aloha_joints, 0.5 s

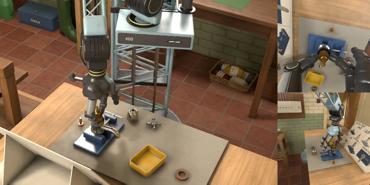R joints 41 35 39 104 -27 51 -152, 695 -129 129, 0 0 -100, -95 30 0, 31, tips 0 -28 175, 30 95 177, 0 27 178, -30 94 176. Torso joints 523. Base. Camera 1825 44 1144, -78 -2 -63, -6 100 4
[0.708, 0.603, 0.680, 1.812, -0.477, 0.892, -2.647, 0.21, 0.000, -0.028, 0.175, 0.030, 0.095, 0.177, 0.000, 0.027, 0.178, -0.030, 0.094, 0.176, 0.523, 0.000, 0.000, 0.000]

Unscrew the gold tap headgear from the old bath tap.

[0.545, 0.547, 0.451, 1.813, -0.309, 0.847, -1.845, 0.30, 0.000, -0.035, 0.176, 0.030, 0.121, 0.160, 0.000, 0.033, 0.178, -0.030, 0.118, 0.162, 0.523, 0.000, 0.000, 0.000]
